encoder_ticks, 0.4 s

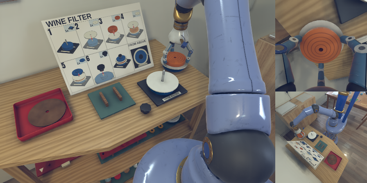R joints 43 50 3 68 -3 62 -63, 499 -385 50, 0 0 -100, 92 40 0, 105, tips 0 -61 147, 52 31 146, -51 30 147. Torso joints 453. Base. Camera 64 228 526, 54 -46 -70, -65 -76 0
2539,2618,2088,2822,2014,2754,1329,105,0,-61,147,52,31,146,-51,30,147,453,0,0,2048

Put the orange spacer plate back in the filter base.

2539,2618,2088,2821,2015,2754,1329,88,0,-52,148,35,20,146,-36,21,147,453,0,0,2048
